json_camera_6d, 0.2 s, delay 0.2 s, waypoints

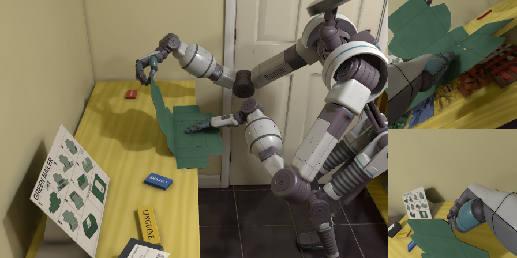R -210 -222 2017, 10 87 -48, -99 7 -9, 0, tips 20 50 153, 29 65 155, 6 63 154. L 91 54 2102, -27 81 51, 96 25 12, 35, tips 73 -128 92, 37 -176 121, 6 -190 125. Base. Camera 1902, -1 -85 -52
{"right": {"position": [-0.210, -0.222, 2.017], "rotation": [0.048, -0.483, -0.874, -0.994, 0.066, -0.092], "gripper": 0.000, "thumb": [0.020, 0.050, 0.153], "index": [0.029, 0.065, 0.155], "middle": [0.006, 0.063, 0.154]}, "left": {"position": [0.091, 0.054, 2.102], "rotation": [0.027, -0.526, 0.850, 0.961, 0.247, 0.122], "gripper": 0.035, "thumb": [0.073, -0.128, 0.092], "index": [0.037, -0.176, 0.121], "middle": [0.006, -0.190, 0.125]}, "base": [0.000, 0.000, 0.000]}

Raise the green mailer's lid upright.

{"right": {"position": [-0.164, -0.236, 2.010], "rotation": [0.034, -0.485, -0.874, -0.995, 0.061, -0.073], "gripper": 0.000, "thumb": [0.021, 0.052, 0.151], "index": [0.030, 0.063, 0.154], "middle": [0.006, 0.063, 0.154]}, "left": {"position": [0.093, 0.061, 2.106], "rotation": [0.029, -0.525, 0.851, 0.973, 0.208, 0.096], "gripper": 0.021, "thumb": [0.073, -0.128, 0.092], "index": [0.037, -0.174, 0.124], "middle": [0.006, -0.178, 0.137]}, "base": [0.000, 0.000, 0.000]}
